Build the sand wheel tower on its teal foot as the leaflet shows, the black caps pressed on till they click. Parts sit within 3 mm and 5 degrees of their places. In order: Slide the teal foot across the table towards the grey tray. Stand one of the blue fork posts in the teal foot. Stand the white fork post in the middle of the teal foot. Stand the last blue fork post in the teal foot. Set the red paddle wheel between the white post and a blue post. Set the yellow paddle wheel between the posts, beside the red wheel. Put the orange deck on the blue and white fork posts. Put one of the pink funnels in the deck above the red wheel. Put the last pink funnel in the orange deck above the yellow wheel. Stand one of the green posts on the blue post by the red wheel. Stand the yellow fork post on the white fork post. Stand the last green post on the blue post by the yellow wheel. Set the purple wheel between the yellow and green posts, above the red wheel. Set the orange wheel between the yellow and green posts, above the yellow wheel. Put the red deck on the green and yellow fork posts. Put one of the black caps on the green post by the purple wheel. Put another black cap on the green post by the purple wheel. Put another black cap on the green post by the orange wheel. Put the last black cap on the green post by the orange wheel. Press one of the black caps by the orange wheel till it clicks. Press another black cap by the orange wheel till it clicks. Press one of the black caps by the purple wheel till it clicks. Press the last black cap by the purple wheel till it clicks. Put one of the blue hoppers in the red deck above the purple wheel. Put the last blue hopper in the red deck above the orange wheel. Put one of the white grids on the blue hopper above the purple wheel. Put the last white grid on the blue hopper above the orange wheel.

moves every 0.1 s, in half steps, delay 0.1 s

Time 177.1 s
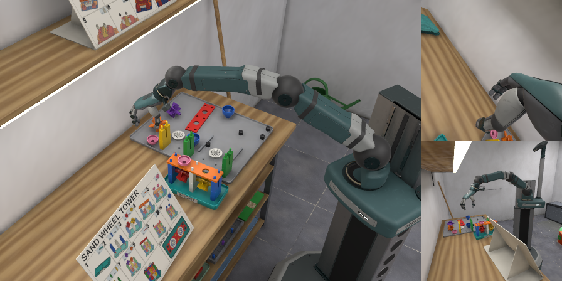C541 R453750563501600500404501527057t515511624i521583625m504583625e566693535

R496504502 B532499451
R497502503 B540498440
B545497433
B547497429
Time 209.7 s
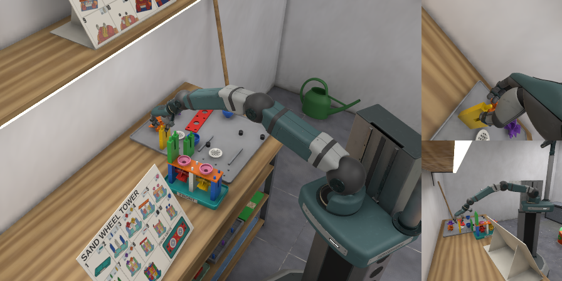C541 R460800615501599516414493551032t515523624i521570625m504570625e548716542

R500520500
R500508500
R500500500
hold
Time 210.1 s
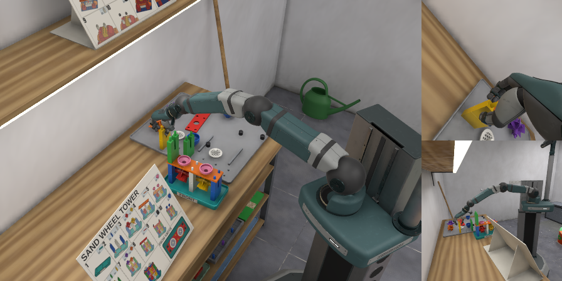C541 R460802615501599516414493551032t515523624i521570625m504570625e548718543

Rt500505500i500495500m500496500
hold
Rt500505500i500495500m500496500
Rt500504500i500495500m500496500
Rt500504500i500495500m500496500
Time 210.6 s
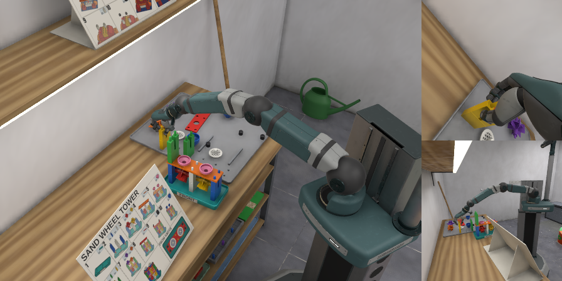C541 R460802615501599516414493551024t516528624i521565625m504567625e548717543

Rt500504500i500495500m500496500
Rt499504500i500495500m500495500
Rt499499500i500500499
Rt500501499i500498499m499500500
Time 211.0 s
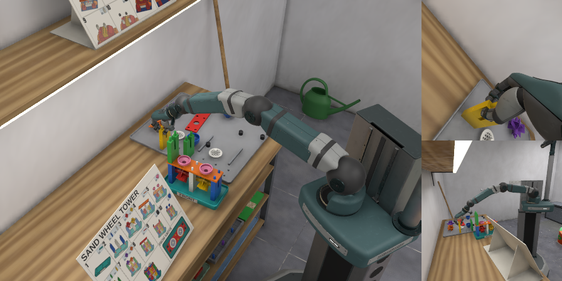C541 R460802615501599516414493551016t515531625i521561626m504562625e548717543

Rt501509497i500494498m500499499
Rt502518495i500490497m500497498
Rt502522493i499487496m501494498
R500496500t502520494m500494498
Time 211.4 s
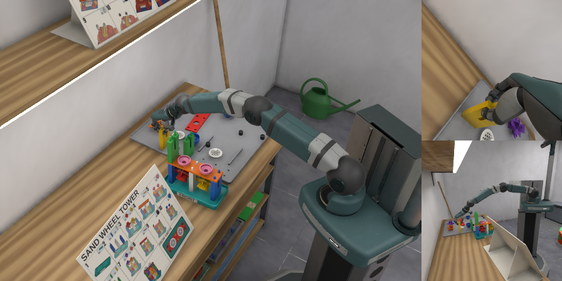C541 R460802615501599516414493551014t515532624i521560625m504561625e548717543

R500478500i499486495
R501456499m500494497
R501438499
R504428496
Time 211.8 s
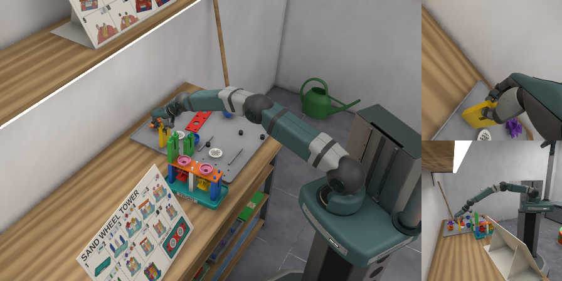C541 R460796615501599516414493551013t515533624i521560625m504561625e549712542

R519430485
R535434473
R554438460
R565438451
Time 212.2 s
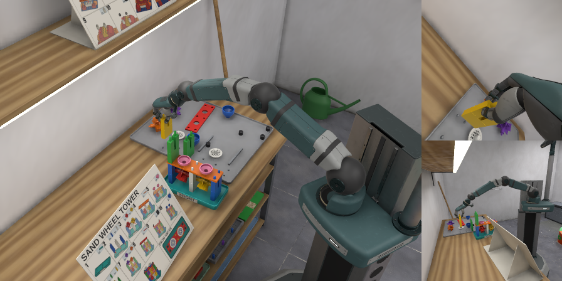C541 R465782611501599516414493551013t515533624i521560625m504561625e555694537

R571438445
R572438444499502499500
R573440445
R573438445
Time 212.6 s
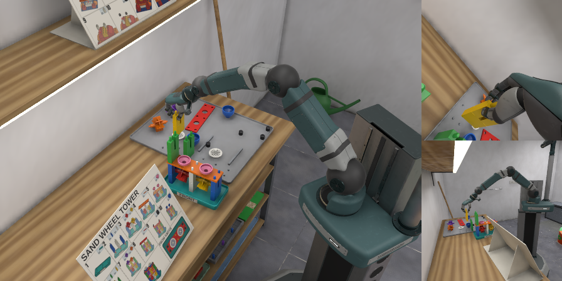C541 R478771601501599516414492551013t515533624i521560625m504561625e563678530

R572438444
R572438444
R572438444499502499500
R571438445
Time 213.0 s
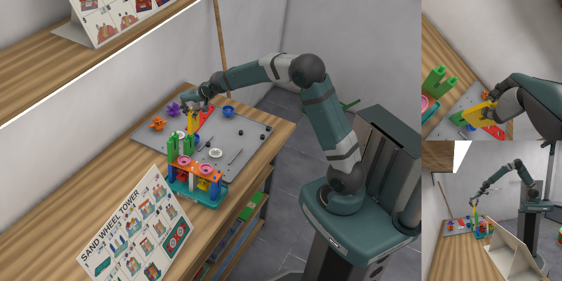C541 R493758589501599516415492551013t515533624i521560625m504561625e577663519

R569438444
R569438444
R568440445
R564444450
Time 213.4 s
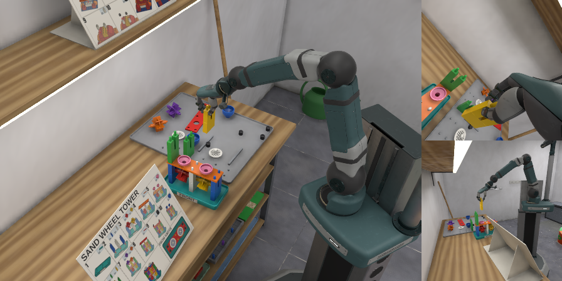C541 R508745577501599516415492552013t515533624i521560625m504561625e593653505

R549456460
R532470473
R516486488
hold
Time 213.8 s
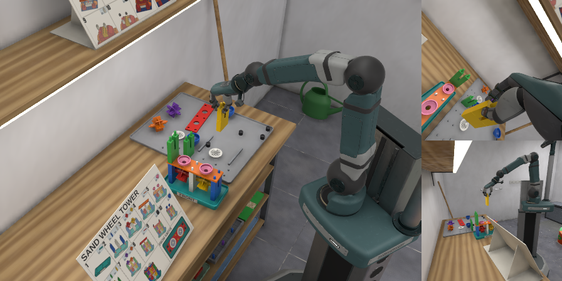C541 R519735567501599516415493552013t515533624i521560625m504561625e606650493

hold
hold
R500498500 B501500501
B510500506
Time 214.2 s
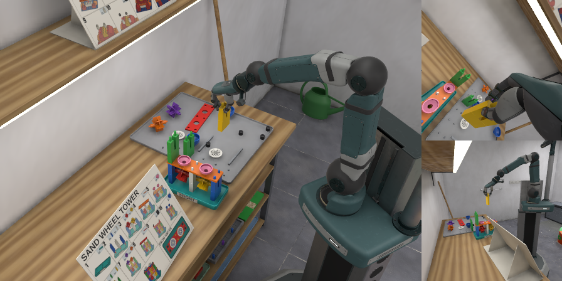C541 R520735567502599516415493552013t515533624i521560625m504561625e606650493

B525500515
B539501529
R491502495 B543502537
B537502533
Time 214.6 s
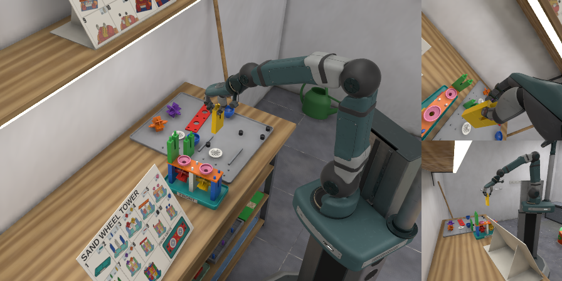C541 R510735561501599515414493551013t515533624i521560625m504561625e599650489

B522502522
hold
R507498504
hold
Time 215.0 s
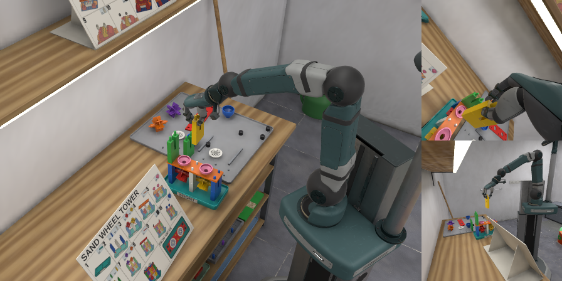C541 R497735548501599516411493545013t515533624i521560625m504561625e590650482

hold
hold
hold
hold
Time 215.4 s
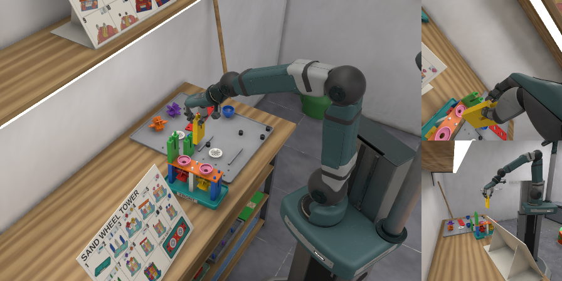C541 R498735549500599516411493545013t515533624i521560625m504561625e590650482

hold
R500502500 B500500500
R499516501
R496534504
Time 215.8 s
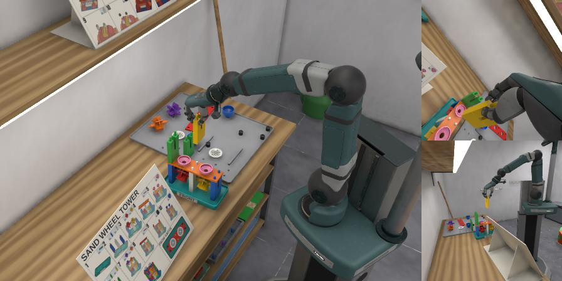C541 R498735549500599516411493545013t515533624i521560625m504561625e590650483

R493556507
R490572510
R490580510500502500500
R490582510
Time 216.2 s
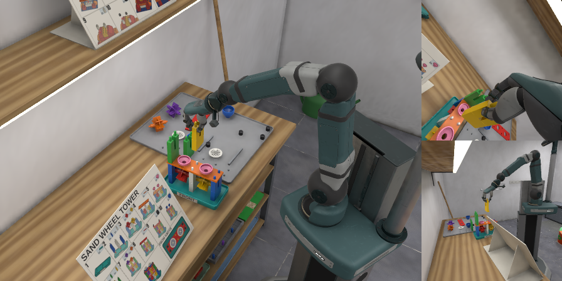C541 R496748551501599516411493546013t515533624i521560625m504561625e582652488

R491576505
R494568503500500500500
R499550501
R499532501
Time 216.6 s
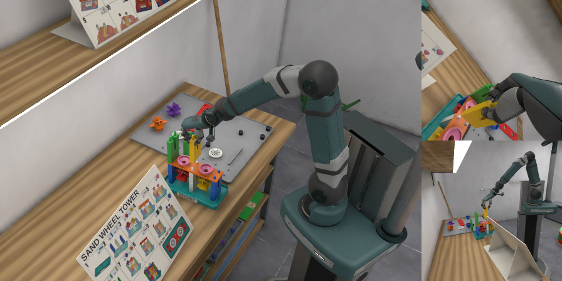C541 R495763552501599515411494546013t515533624i521560625m504561625e574654495

R500516500
R500508500
R500504500
hold
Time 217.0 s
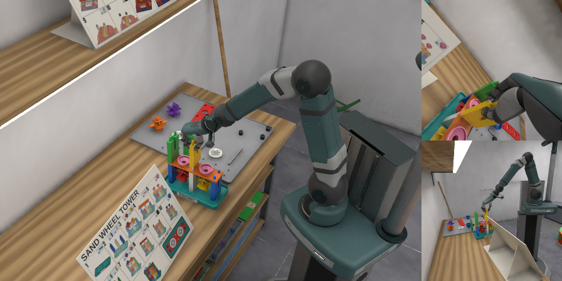C541 R494767552501599515411494546013t515533624i521560625m504561625e572655496

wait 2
R499500499
R499502499497502500500
R499504499
R500504500
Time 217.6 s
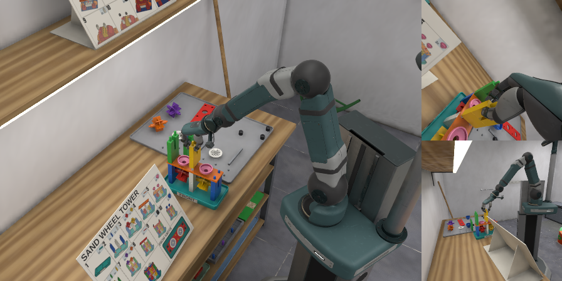C541 R494767552501599514412494547013t515533624i521560625m504561625e572655496

R500508500
R500514500
R500518500
R500518500
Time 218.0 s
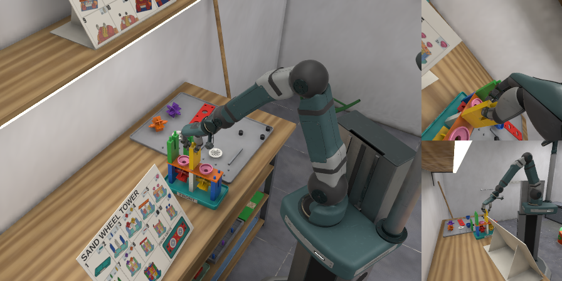C541 R494769552501599514412494547013t515533624i521560625m504561625e570656497

hold
R501502499
R501500499
hold
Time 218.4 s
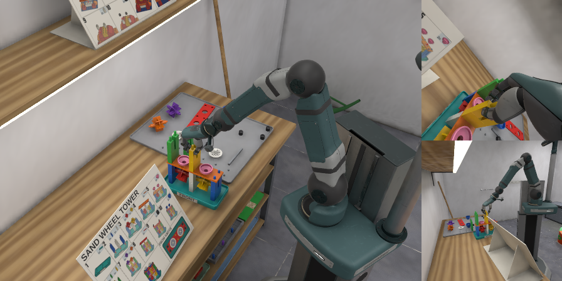C541 R494771552501599514412494547013t515533624i521560625m504561625e569656498

Rt502515495i499490496m500495498
Rt501505499i500496499m500498500
Rt500499500i500501500m500501500
Rt500497500i500503500m500503500
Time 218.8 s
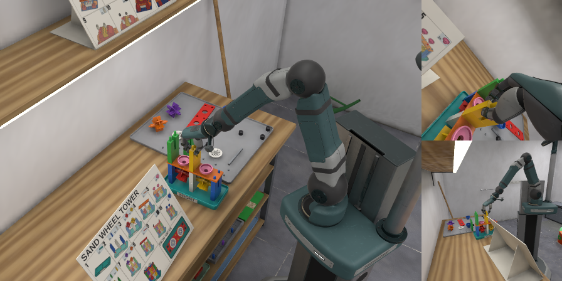C541 R494771552501599514412494547014t516532625i521560625m504561625e569656498

Rt500496500i500505500m500505500
Rt500491500i500510500m500510500
Rt500493500i500508500m500507500
Rt500496500m500504500
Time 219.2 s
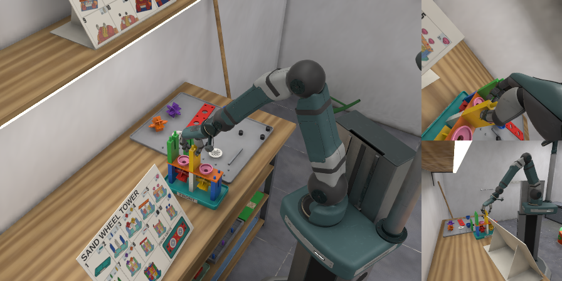C541 R494771552501599514412494547031t515524625i521569625m504570625e569656498

Ri500501500
hold
R500496500
R500478500
R500458500
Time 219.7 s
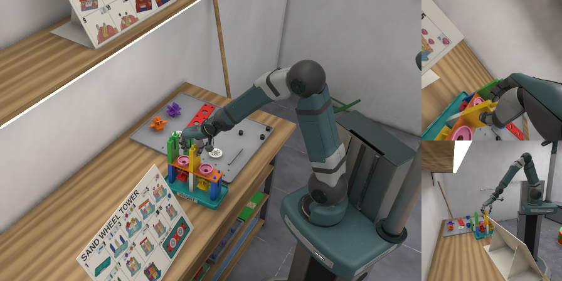C541 R494771552501599514412494547033t515523625i521570625m504571625e570656498

R500442500
R497438503
R484450515
R470472532499502499500
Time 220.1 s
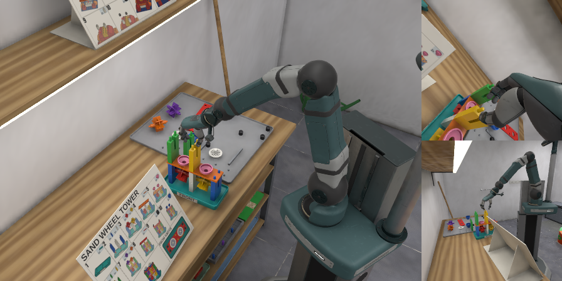C541 R493758553501599514412494547033t515523625i521570625m504571625e576654493

R449488554496506498500
R435498571493508498500
R427500580493508498500
R427500583494508500500
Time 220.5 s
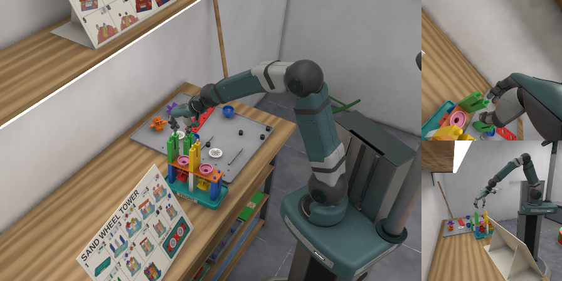C541 R482756564503599510414497551033t515523625i521570625m504571625e568657499

R432500579496508501500
R439500575497508500500
R452500560497506500500
R468500542
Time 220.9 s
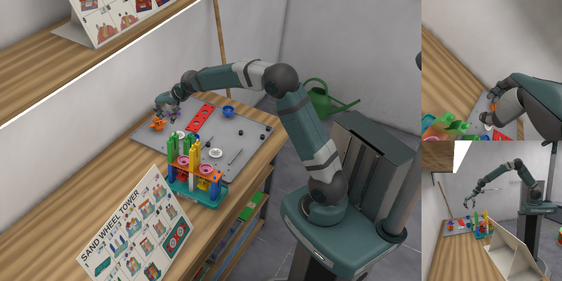C541 R467757581505600506417501556033t515523625i521570625m504571625e554670513

R484498521500502500500
hold
hold
R500500500501500501500
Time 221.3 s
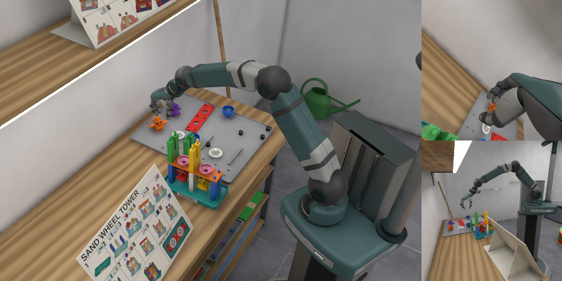C541 R465756584505600505418501557033t515523625i521570625m504571625e552672515

R500500500
hold
B499500500
B492500502
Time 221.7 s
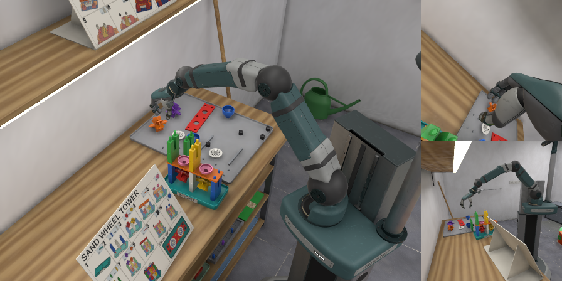C541 R465756584504600506418500557033t515523625i521570625m504571625e552672515

B478500506
B462500510
B450499514
B444499516
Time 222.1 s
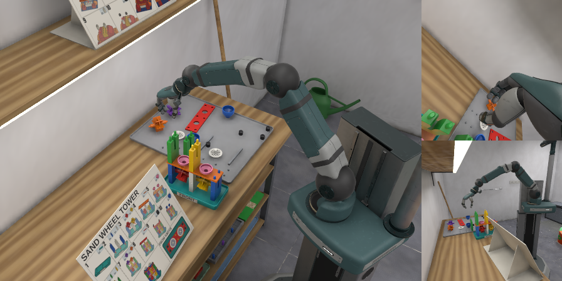C541 R475756588504600506416500555033t515523625i521570625m504571625e563672521

B443499515
B446499513
B454499512
B467500508
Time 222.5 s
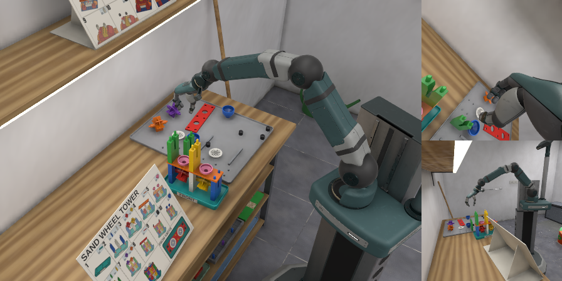C541 R488756595504600506414500551033t515523625i521570625m504571625e577672530

B483500503
hold
hold
hold
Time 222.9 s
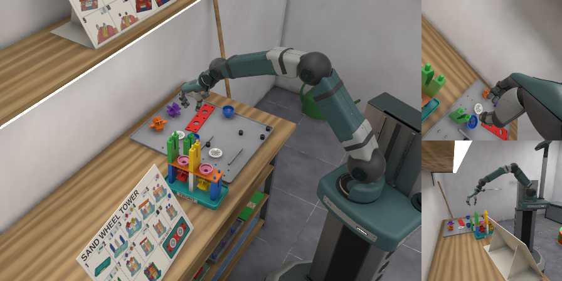C541 R492756597504600506414500550033t515523625i521570625m504571625e584672535

hold
hold
hold
hold
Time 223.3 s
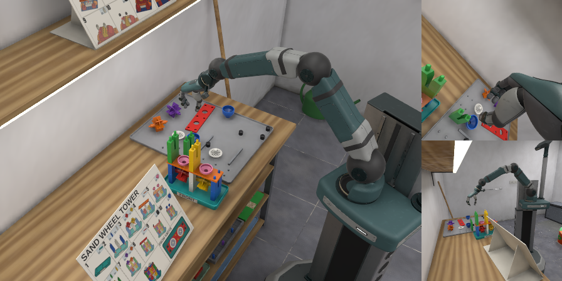C541 R492756597504600506414500550033t515523625i521570625m504571625e583672534

hold
R497516503
R493536504
R488558505
R485574504
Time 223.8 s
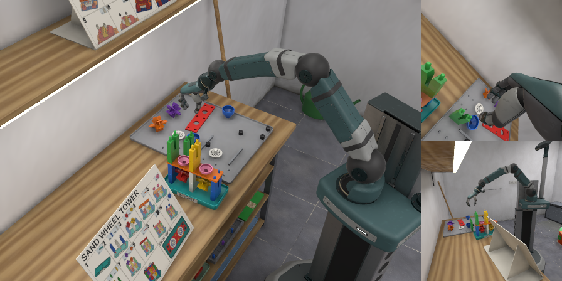C541 R491761598504600506414500550033t515523625i521570625m504571625e581675536

R484582506498502501500
R484584506
R488578505
R493568504
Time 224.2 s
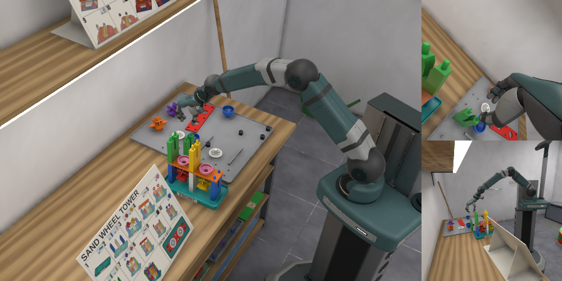C541 R488777599504600505414500551033t515523625i521570625m504571625e576681540

R496552501
R497534500
R500518500
R500508500
